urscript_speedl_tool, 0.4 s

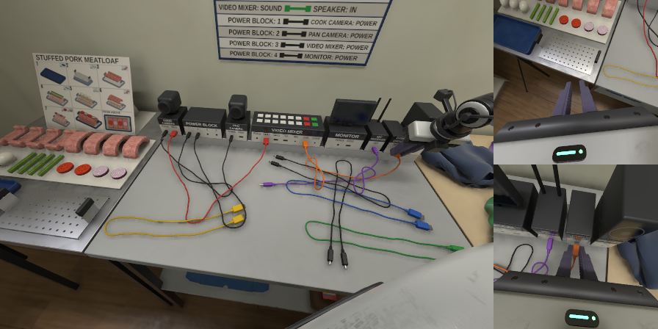R 509 433 494, 6 87 49, 99 1 -13, 16. L -475 338 142, -18 87 47, 93 0 36, 20. Base. Head -22 45. Camera 504, 0 71 71, 100 0 0

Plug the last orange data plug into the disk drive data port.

speedl(in_tool([0.027, -0.001, 0.016, 0.00, 0.00, 0.00]), a=5) # right
rq_move(255) # right
speedl(in_tool([0.000, 0.000, 0.000, 0.00, 0.00, 0.00]), a=5) # left
rq_move(216) # left
set_base([-0.001, 0.001, -0.002])
set_head([0.00, 0.00])
